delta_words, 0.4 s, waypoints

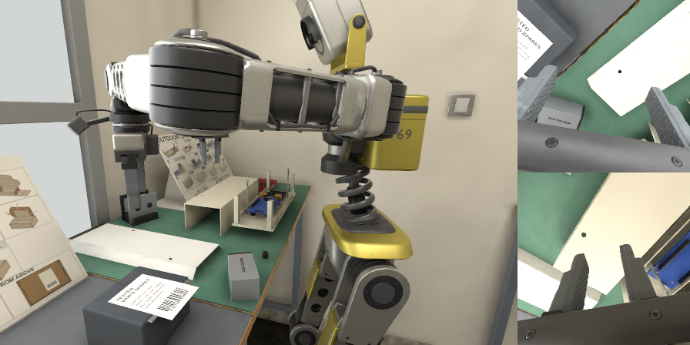R -153 165 867, 0 100 0, 86 0 51, 34. L -235 165 509, 0 100 1, -30 -1 95, 92. Base. Camera 368, 0 23 97, 100 -2 0

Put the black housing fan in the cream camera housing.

R right 2 away 1 tipaway 0 L right 1 up 1 away 1 tipaway 0 B438501479
